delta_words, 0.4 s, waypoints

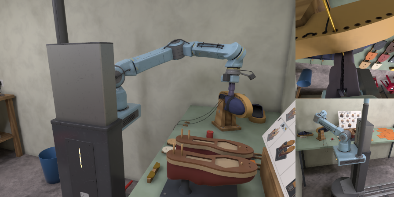R 405 217 948, -6 99 -13, 15 -12 -98, 2. Base. Camera 1222, -1 24 97, 100 2 0

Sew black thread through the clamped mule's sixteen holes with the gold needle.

R left 39 down 4 near 5 tipaway 0 close 2 B500500500
